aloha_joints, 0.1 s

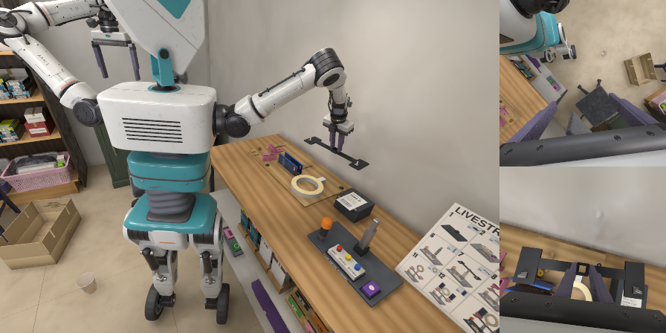R joints 7 129 -51 93 -54 38 26, 302 -714 214, 21 -27 -94, -79 -61 0, 30. L joints -11 134 45 100 -40 104 -141, 339 282 472, 0 0 -100, 0 100 0, 128. Torso joints 399. Base. Camera -663 -282 720, 83 -1 -56, 2 -100 6
[-0.190, 2.346, 0.784, 1.742, -0.705, 1.813, -2.463, 1.00, 0.131, 2.258, -0.896, 1.615, -0.936, 0.672, 0.447, 0.24, 0.399, 0.000, 0.000, 0.000]

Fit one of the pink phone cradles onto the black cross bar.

[-0.189, 2.345, 0.784, 1.743, -0.705, 1.813, -2.463, 1.00, 0.259, 2.314, -0.963, 1.622, -0.892, 0.755, 0.332, 0.16, 0.399, 0.000, 0.000, 0.000]
